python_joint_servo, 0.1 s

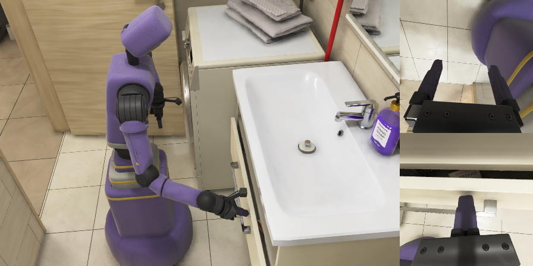R joints 10 17 24 81 -128 48 -50, 420 -325 172, 76 12 -64, 15 -99 0, 0. L joints -23 80 -42 126 18 -46 70, 109 265 141, 0 0 -100, 0 -100 0, 68. Torso joints 189. Camera 261 -1129 1299, 2 74 -67, 100 -7 -5
right.servo_j([0.179, 0.304, 0.421, 1.405, -2.228, 0.835, -0.867])
right.gripper.move(0.000)
left.servo_j([-0.407, 1.403, -0.737, 2.206, 0.306, -0.799, 1.229])
left.gripper.move(0.068)
torso.move(0.189)

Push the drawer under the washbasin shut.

right.servo_j([0.211, 0.303, 0.412, 1.364, -2.218, 0.809, -0.886])
left.servo_j([-0.408, 1.403, -0.738, 2.207, 0.303, -0.798, 1.231])
